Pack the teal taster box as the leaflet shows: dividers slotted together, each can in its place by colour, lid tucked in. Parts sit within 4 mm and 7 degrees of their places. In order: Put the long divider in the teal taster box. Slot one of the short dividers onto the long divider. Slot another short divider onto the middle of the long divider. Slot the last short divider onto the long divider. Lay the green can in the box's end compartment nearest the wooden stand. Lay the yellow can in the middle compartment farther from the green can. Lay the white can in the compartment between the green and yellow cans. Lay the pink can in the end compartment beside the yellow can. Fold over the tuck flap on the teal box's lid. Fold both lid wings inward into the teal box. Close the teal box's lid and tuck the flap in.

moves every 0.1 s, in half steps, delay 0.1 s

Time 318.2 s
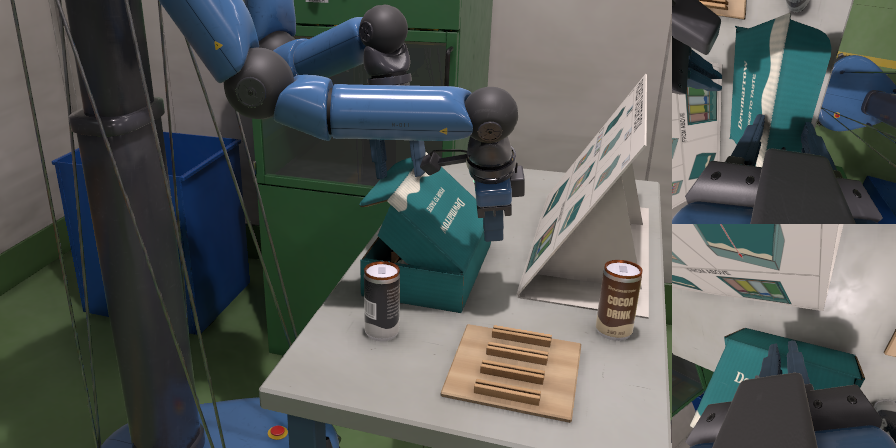C525 R560626517514593535494536407014e473560508 L524608537511597481408517534054e469573609

R496538501
R496530501
R492516504
R490504503
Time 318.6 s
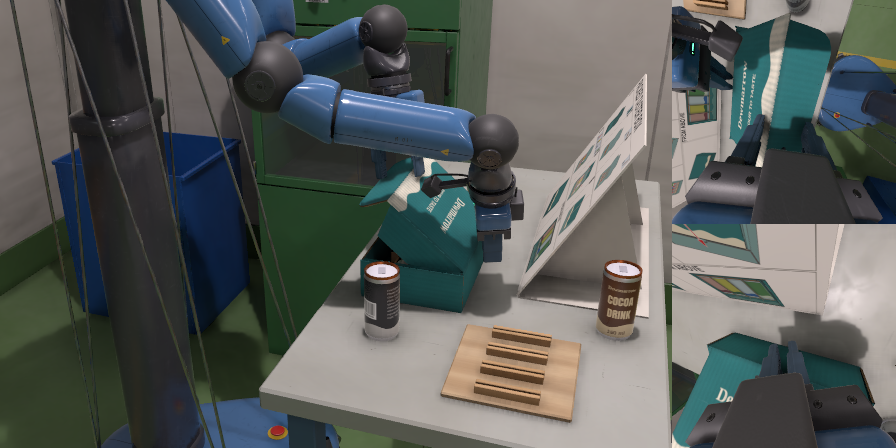C525 R559635517513593535493536407014e475558507 L524608537511597481408518534054e470573608

hold
hold
hold
L500506500499500497500
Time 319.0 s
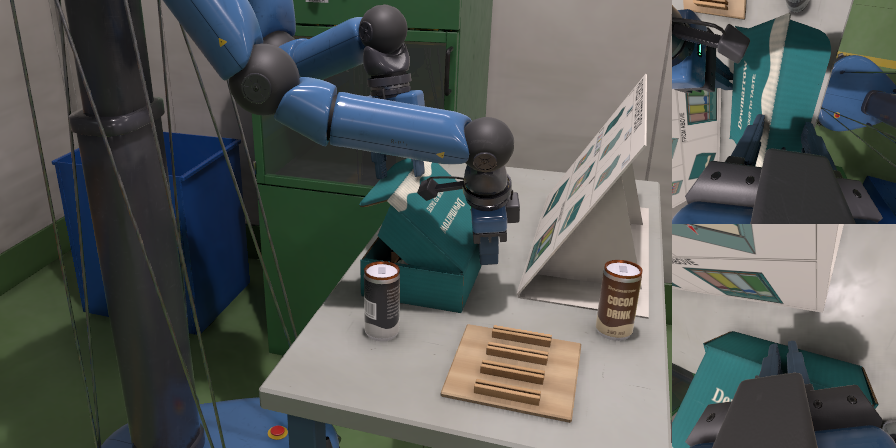C525 R558636517513593535493536407014e474559507 L524608537511597481408518534054e469573609

L502512501
L504522499498500495500
L507532498497500490500
L510538497496500488500
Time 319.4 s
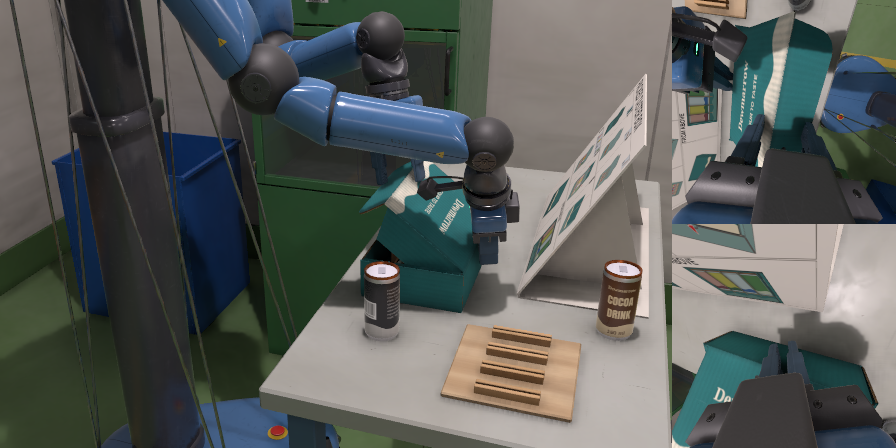C525 R558636518513593535493536407014e474559507 L525610537514597480408520534054e468573610

L511538498496500488500
L514536496496500488500
L514536496495500490500
L510536497496500492500
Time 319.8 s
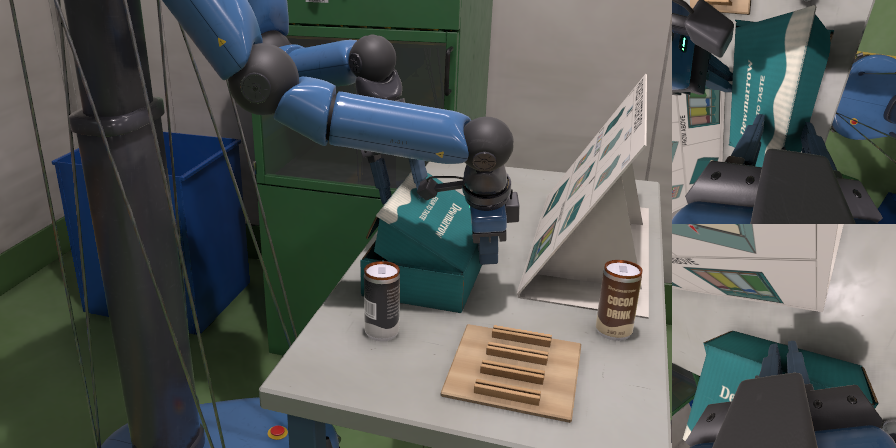C525 R558635517514593535493536407014e474559507 L526618537522595477410529533054e466573613

L504534499498502493500
L502528501
L502522501
hold
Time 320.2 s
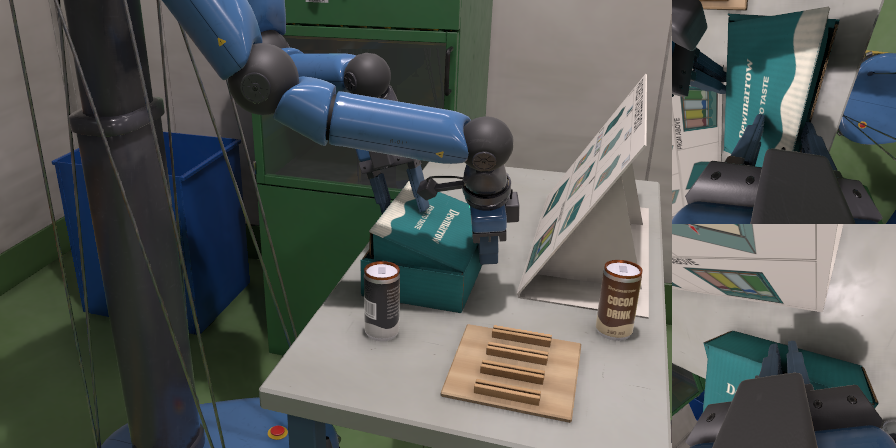C525 R558635517514593535493536407013e474559507 L527625537527593475412534533054e464573615

hold
hold
L500506500500500500518
L495510502501500503500
L490514505502500505500
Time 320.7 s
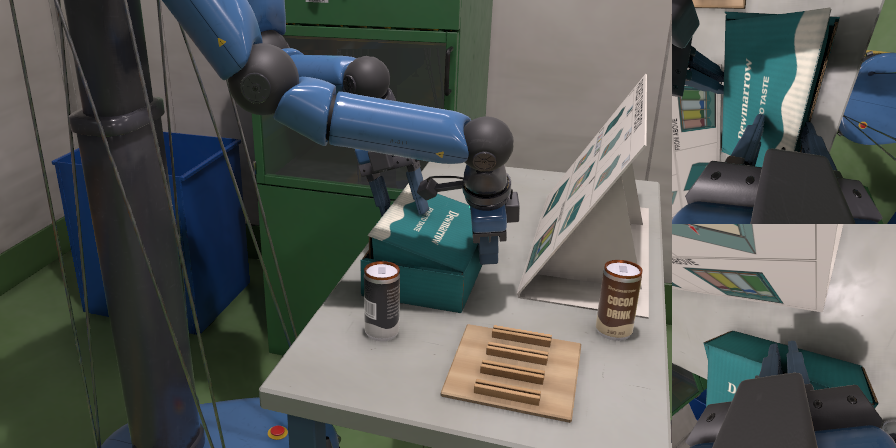C525 R558635517514593535493536407014e474559507 L527626537527593475412534533054e464573616

L488518504502500507500
L488524504503500510500
L490526503504500512500
L493526502505500510500
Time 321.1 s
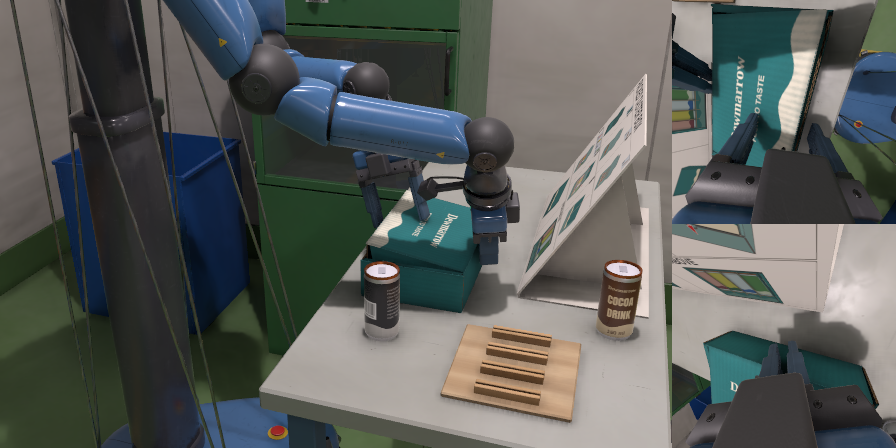C525 R558636518513593535493536407014e474559507 L525629538523594476411530534072e464573616

L495524502504498508500
L496516501
L495510502501500504500
hold
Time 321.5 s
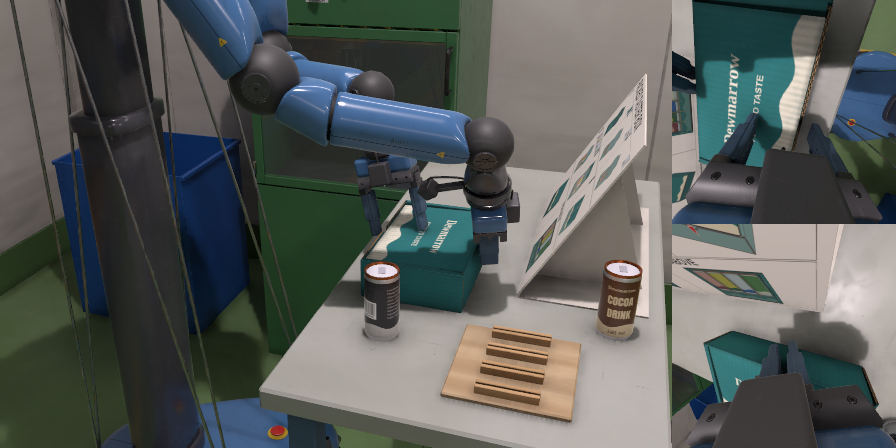C525 R558636518513593535493536407014e474559507 L524633538520596478409526534073e465573614

hold
R504484499 L496490501
R510464497 L496466505
R507438498 L506436515
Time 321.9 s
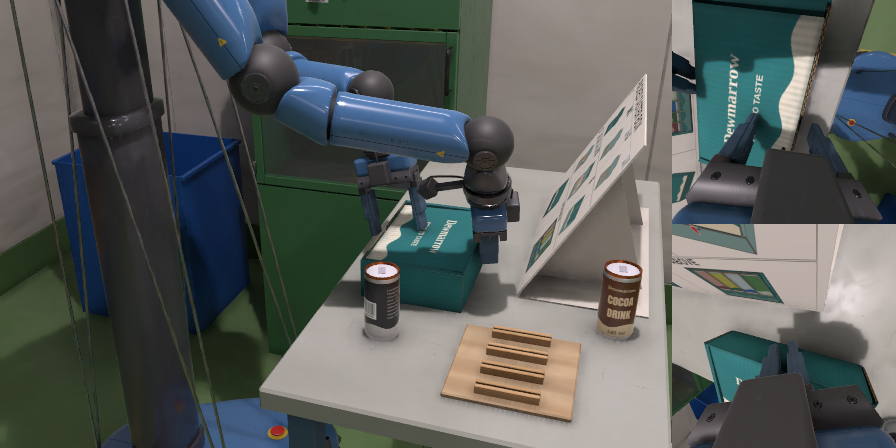C525 R558635518513593535493536407014e474559507 L524633538519596478410526534072e465573614

R499418496500500500526 L512422534
R489412483 L519428555
R482416466 L523444567
R474434447 L522462558
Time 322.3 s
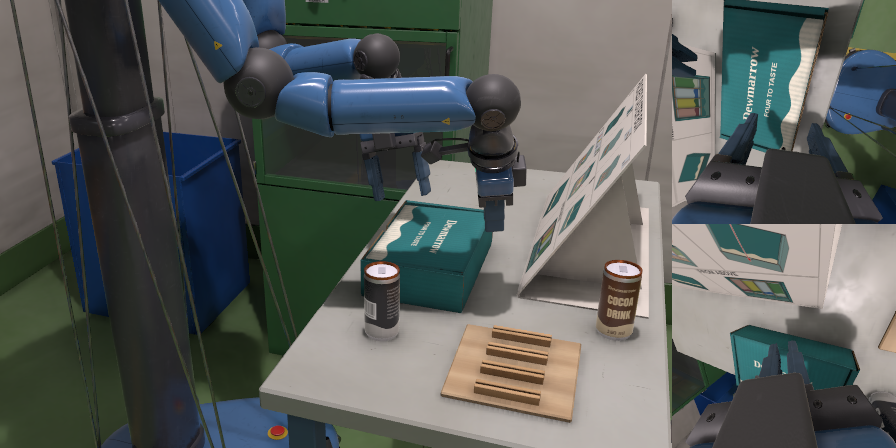C525 R559618515514593535493536407019e471561507 L526618545518596478409524534072e463573616

R470454435 L516476539
R475472445 L509488518
R483480463
R490490480
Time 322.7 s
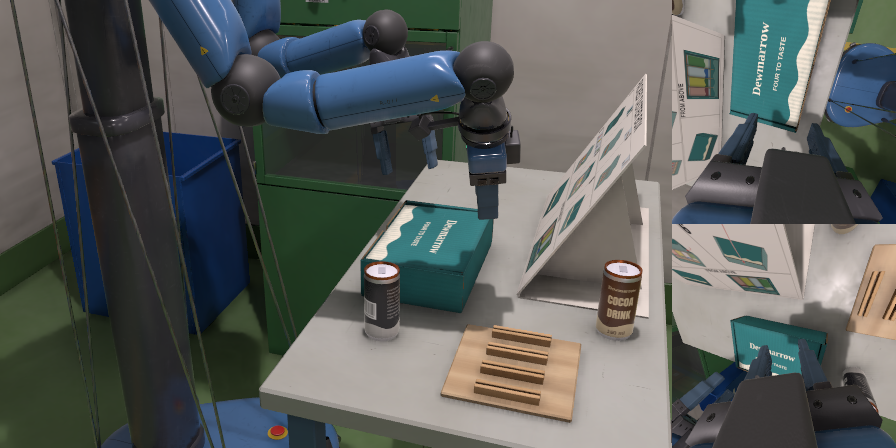C525 R553607504514593535493536407040e468562503 L530612554517596478409524534072e461573618

hold
hold
hold
hold
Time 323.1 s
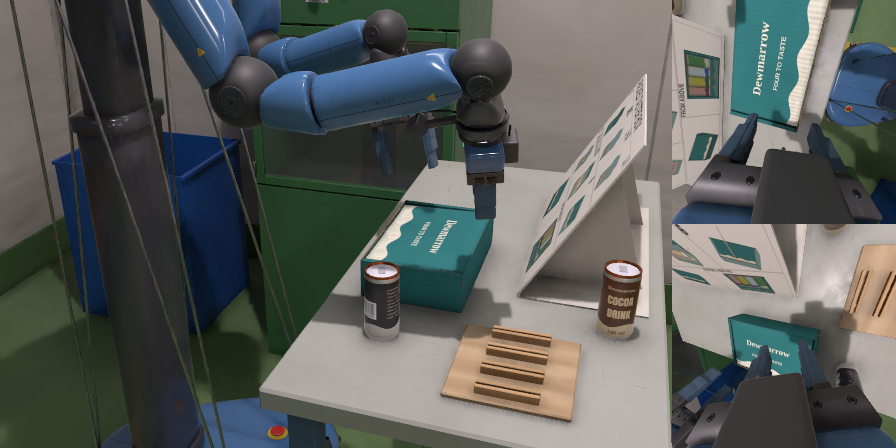C525 R552606501513593535493536407040e468562502 L530612554518596479409524534072e461573618

hold
R501500498
hold
R500500500
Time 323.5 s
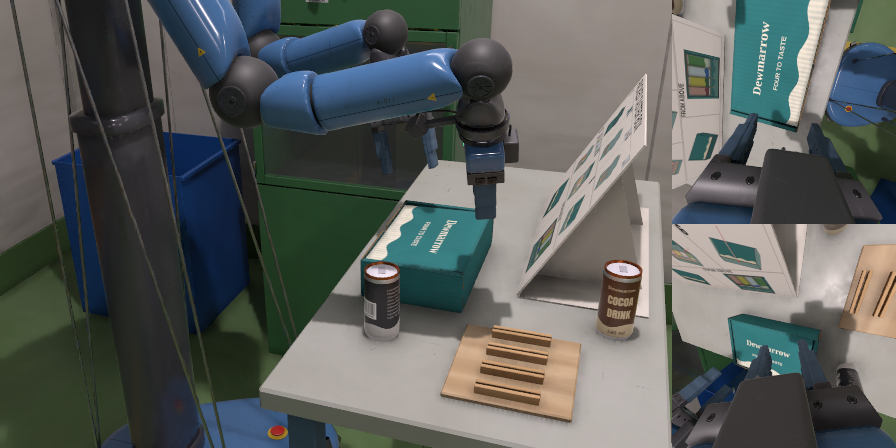C525 R552606501513593535493536407040e468562502 L530612554518596479409524534072e461573618

hold
hold
hold
hold
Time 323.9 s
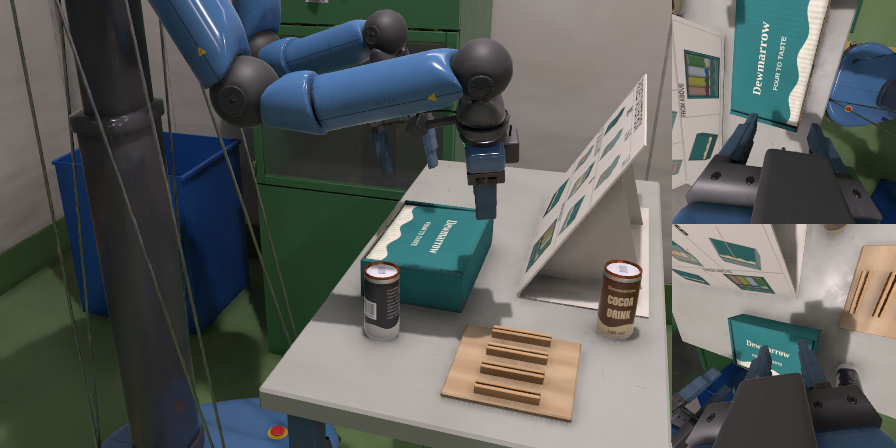C525 R552606501513593535493536407040e468562502 L530612554518596479409524534072e461573618

hold
hold
R500500500
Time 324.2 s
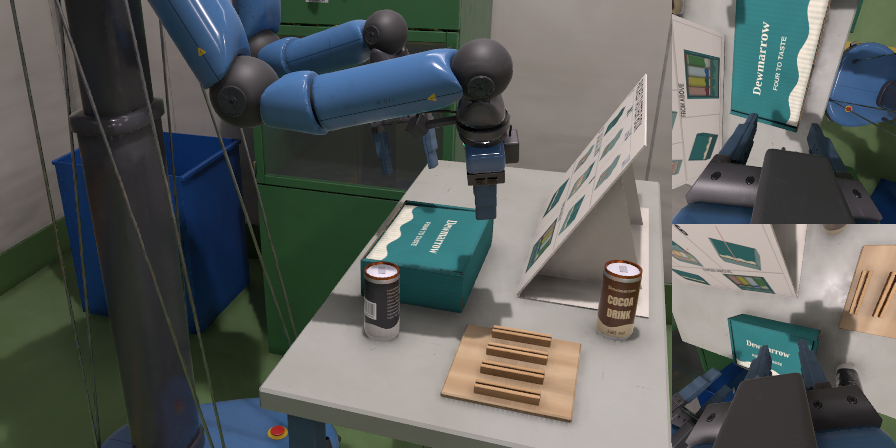C525 R552606501513593535493536407040e468562502 L530612554518596479409524534072e461573618

done
